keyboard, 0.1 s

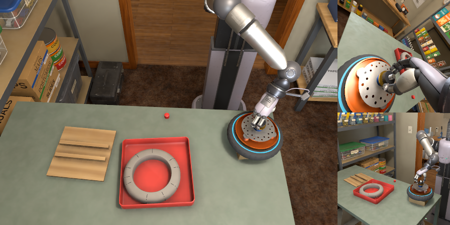R 324 819 543, 0 100 0, -71 0 -70, 38, tips 11 14 104, 21 65 105, 5 64 105, -9 36 48. Base. Camera 984, 0 81 58, 100 0 0

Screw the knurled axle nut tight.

> q12
